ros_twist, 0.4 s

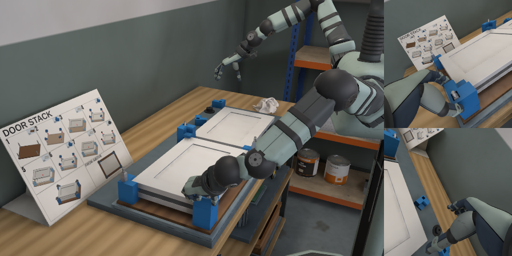R 520 -374 221, 1 0 -100, 99 11 1, 81, tips 12 -11 103, 17 85 105, 4 90 105, -11 90 102. L 497 429 127, -11 -41 -91, -96 27 0, 47, tips 12 -8 105, 20 -67 105, 5 -68 106, -8 -36 47. Base. Camera 381 1291 716, 16 -90 -41, -98 -19 3

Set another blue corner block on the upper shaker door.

right_twist: {linear: {x: 0.000, y: 0.000, z: 0.000}, angular: {x: 0.00, y: 0.00, z: 0.00}}
right_gripper: {position: 0.081}
right_thumb: {thumb_x: 0.000, thumb_y: 0.000, thumb_z: 0.000}
right_index: {index_x: 0.000, index_y: 0.000, index_z: 0.000}
right_middle: {middle_x: 0.000, middle_y: 0.000, middle_z: 0.000}
right_ring: {ring_x: 0.000, ring_y: 0.000, ring_z: 0.000}
left_twist: {linear: {x: 0.000, y: 0.001, z: -0.002}, angular: {x: 0.00, y: 0.00, z: 0.00}}
left_gripper: {position: 0.054}
left_thumb: {thumb_x: -0.004, thumb_y: 0.042, thumb_z: 0.003}
left_index: {index_x: 0.001, index_y: -0.028, index_z: 0.001}
left_middle: {middle_x: 0.000, middle_y: -0.025, middle_z: 0.002}
left_ring: {ring_x: 0.000, ring_y: 0.000, ring_z: 0.000}
cmd_vel: {linear: {x: 0.000, y: 0.000}, angular: {z: 0.000}}
